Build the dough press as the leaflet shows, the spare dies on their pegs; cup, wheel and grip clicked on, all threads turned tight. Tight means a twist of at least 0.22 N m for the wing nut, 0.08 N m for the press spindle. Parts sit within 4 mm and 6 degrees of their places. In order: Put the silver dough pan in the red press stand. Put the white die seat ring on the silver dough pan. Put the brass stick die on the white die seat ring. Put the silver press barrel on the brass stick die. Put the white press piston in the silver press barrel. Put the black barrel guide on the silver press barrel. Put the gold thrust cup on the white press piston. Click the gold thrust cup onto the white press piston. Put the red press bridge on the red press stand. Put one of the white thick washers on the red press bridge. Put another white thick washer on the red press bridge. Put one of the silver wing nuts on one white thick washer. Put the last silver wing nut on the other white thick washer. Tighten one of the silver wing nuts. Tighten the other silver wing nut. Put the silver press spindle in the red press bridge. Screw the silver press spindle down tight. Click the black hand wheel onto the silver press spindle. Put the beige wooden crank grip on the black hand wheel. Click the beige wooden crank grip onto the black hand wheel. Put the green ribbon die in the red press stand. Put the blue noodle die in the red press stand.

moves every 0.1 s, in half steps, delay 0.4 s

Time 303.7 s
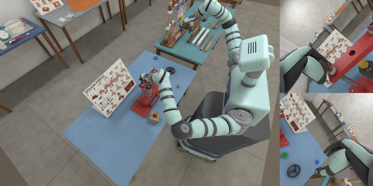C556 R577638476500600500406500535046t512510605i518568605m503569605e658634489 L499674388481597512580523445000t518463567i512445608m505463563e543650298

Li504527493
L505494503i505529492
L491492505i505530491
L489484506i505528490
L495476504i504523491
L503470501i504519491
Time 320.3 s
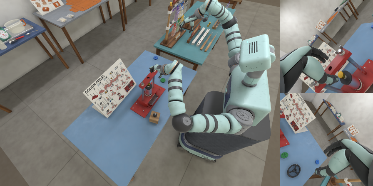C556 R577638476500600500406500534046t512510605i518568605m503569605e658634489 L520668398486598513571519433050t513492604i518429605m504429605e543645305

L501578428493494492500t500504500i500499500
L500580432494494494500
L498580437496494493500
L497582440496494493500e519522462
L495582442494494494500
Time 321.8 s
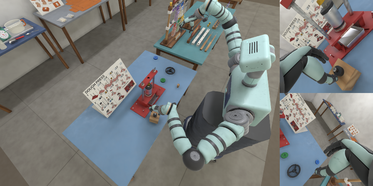C556 R577638476500600500406500534046t512510605i518568605m503569605e658634489 L520721355500600500582500442046t513490604i518431605m504431605e554663269

L501496502
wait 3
L502524499t500495500i500505500m500505500
L502548499
L502546499t500495500i500505500m500505500
L502536499t500496500i500505500m500505500
L502524499t500496500i500505500m500505500
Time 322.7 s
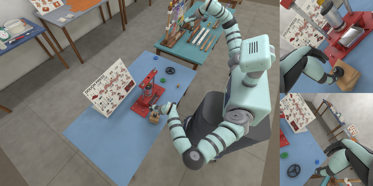C556 R577638476500600500406500535046t512510605i518568605m503569605e658634489 L519721355500600500582500442046t513490604i518431605m504431605e553663270

L502512499t500496500i500506500m500505500
L502502499t500496500i500506500m500505500
Lt500496500i500506500m500505500
Lt500496500i500506500m500505500
Lt500496499i500503499m500501499
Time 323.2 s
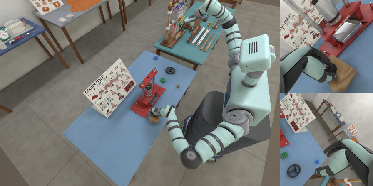C556 R577638476500600500406500534046t512510605i518568605m503569605e658634489 L519732355500600500582500442033t513484604i518439605m504439605e553669271

Lt501487497i500507497m500502498
Lt502480494i499511496m500504498
L502498499t502480494i499512496m500506498
Lt502480494i499513496m500507498
hold
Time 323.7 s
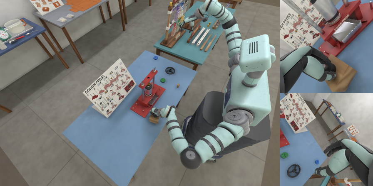C556 R577638476500600500406500535046t512510605i518568605m503569605e658634489 L519733355500600500582500442025t513482605i518445606m504444605e553670271

hold
L502486499t501481494
L502474499
L502456499
L502438499
L501430497
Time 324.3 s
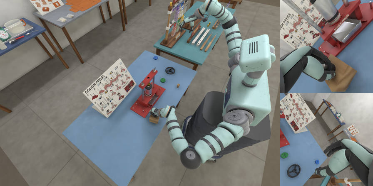C556 R577638476500600500406500534046t512510605i518568605m503569605e658634489 L519733355500600500582500442023t513479604i517445605m503444605e553670271

L502428499
L501422504502496499500
L501414510502494499500
L499406517500494500500e493454522
L498400526498494501500e487458530
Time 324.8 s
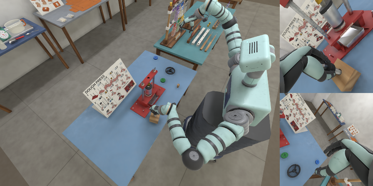C556 R577638476500600500406500535046t512510605i518568605m503569605e658634489 L519721355500600500582500442023t513479604i517445605m503443605e553663269

L499400534500492500500e482464542
L498402539500490500500e481464549
L498404543500490500500e482458553
L497406547500490500500
L496408552500488500500
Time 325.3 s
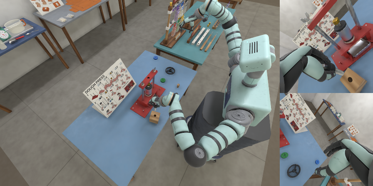C556 R577638475500600500406500535046t512510605i518568605m503569605e658634489 L519697359500600500584500446023t513479604i517445605m503443605e553652273

L493414555501486502500
L490420563501484502500
L486430572501484502500
L479448581501484502500
L473470587501482502500
